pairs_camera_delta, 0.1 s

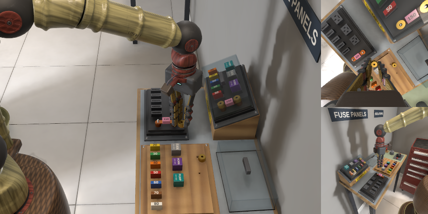R 63 35 1170, 1 74 67, 85 35 -40, 19. Camera 906, 0 -74 -68

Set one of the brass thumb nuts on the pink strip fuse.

position x=-16 y=-25 z=+31 rotation rx=+0.4 ry=-2.8 rz=-2.4 grip=-19
